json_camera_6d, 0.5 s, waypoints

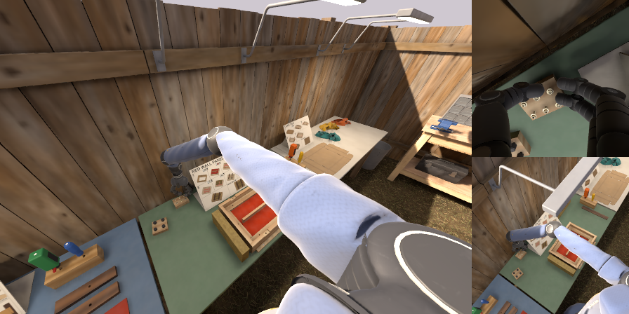R -374 267 1123, 0 80 60, 100 -4 5, 19, tips 0 -22 159, 15 20 160, -15 20 160. Base. Camera 927, 0 -80 -60
{"arm": {"position": [-0.374, 0.267, 1.123], "rotation": [-0.064, -0.597, 0.800, 0.998, -0.037, 0.052], "gripper": 0.019, "thumb": [0.000, -0.022, 0.159], "index": [0.015, 0.020, 0.160], "middle": [-0.015, 0.020, 0.160]}, "base": [0.000, 0.000, 0.000]}

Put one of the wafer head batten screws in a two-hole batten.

{"arm": {"position": [-0.373, 0.276, 1.130], "rotation": [-0.075, -0.600, 0.797, 0.997, -0.046, 0.060], "gripper": 0.019, "thumb": [0.000, -0.023, 0.158], "index": [0.015, 0.020, 0.160], "middle": [-0.015, 0.020, 0.160]}, "base": [0.000, 0.001, 0.000]}
